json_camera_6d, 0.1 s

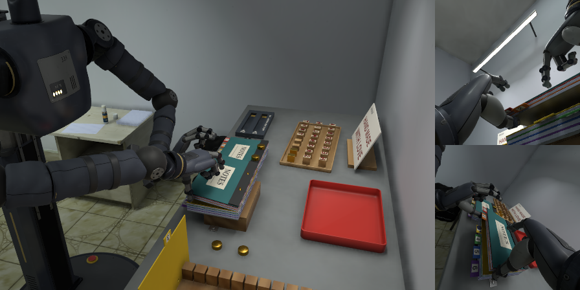R -33 92 1001, 30 67 68, 61 -68 40, 96, tips 15 -13 123, 24 103 125, 6 106 125, -10 40 66, -22 39 59. L -18 14 1127, 97 10 -23, 1 91 42, 73, tips 15 -2 124, 24 -90 126, 6 -90 125, -10 -40 66, -21 -39 60. Base. Camera 1433, -2 -89 -45
{"right": {"position": [-0.033, 0.092, 1.001], "rotation": [-0.736, -0.296, 0.608, 0.609, -0.683, 0.405], "gripper": 0.096, "thumb": [0.015, -0.013, 0.123], "index": [0.024, 0.103, 0.125], "middle": [0.006, 0.106, 0.125], "ring": [-0.010, 0.040, 0.066], "little": [-0.022, 0.039, 0.059]}, "left": {"position": [-0.018, 0.014, 1.127], "rotation": [-0.248, 0.409, -0.878, 0.005, 0.907, 0.421], "gripper": 0.073, "thumb": [0.015, -0.002, 0.124], "index": [0.024, -0.090, 0.126], "middle": [0.006, -0.090, 0.125], "ring": [-0.010, -0.040, 0.066], "little": [-0.021, -0.039, 0.060]}, "base": [0.000, 0.000, 0.000]}

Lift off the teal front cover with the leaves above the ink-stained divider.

{"right": {"position": [-0.033, 0.092, 1.001], "rotation": [-0.736, -0.297, 0.608, 0.609, -0.683, 0.404], "gripper": 0.096, "thumb": [0.015, -0.012, 0.123], "index": [0.024, 0.106, 0.124], "middle": [0.007, 0.107, 0.125], "ring": [-0.010, 0.040, 0.066], "little": [-0.021, 0.039, 0.059]}, "left": {"position": [-0.022, 0.023, 1.114], "rotation": [-0.235, 0.438, -0.868, 0.011, 0.894, 0.448], "gripper": 0.049, "thumb": [0.016, -0.024, 0.123], "index": [0.023, -0.080, 0.126], "middle": [0.006, -0.080, 0.124], "ring": [-0.010, -0.040, 0.063], "little": [-0.020, -0.039, 0.058]}, "base": [0.000, 0.000, 0.000]}
